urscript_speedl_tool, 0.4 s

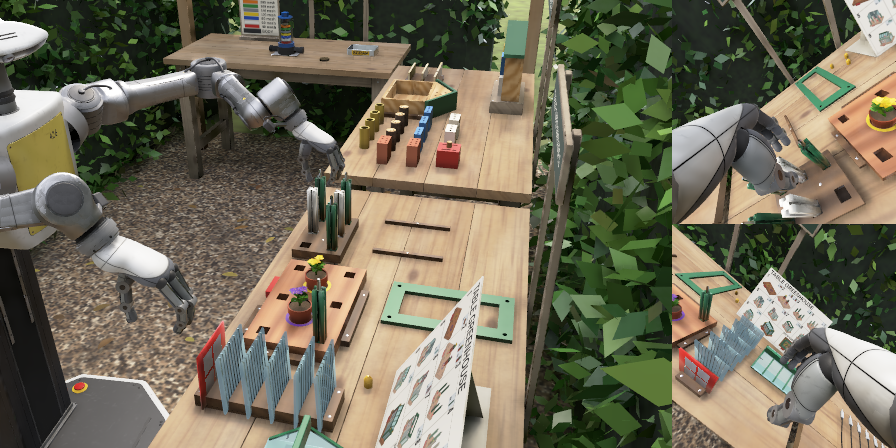R -289 624 839, 0 100 0, 99 0 -15, 68, tips 12 9 134, 25 93 136, 6 93 136, -11 93 132. L -48 707 1530, 1 100 1, -97 1 25, 42, tips 14 -22 134, 25 -80 135, 6 -79 136, -11 -81 131. Base. Camera 926, 0 48 88, 100 1 0

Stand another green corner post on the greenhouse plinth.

speedl(in_tool([0.001, 0.000, 0.000, 0.00, 0.00, 0.00]), a=5) # right
rq_move(87) # right
set_thumb([0.000, 0.000, 0.000]) # right
set_index([0.000, 0.000, 0.000]) # right
set_middle([0.000, 0.000, 0.000]) # right
set_ring([0.000, 0.000, 0.000]) # right
speedl(in_tool([-0.217, 0.060, 0.010, -0.02, 0.01, 0.01]), a=5) # left
rq_move(153) # left
set_thumb([0.000, 0.000, 0.000]) # left
set_index([0.000, 0.000, 0.000]) # left
set_middle([0.000, 0.000, 0.000]) # left
set_ring([0.000, 0.000, 0.000]) # left
set_base([0.000, 0.000, 0.000])
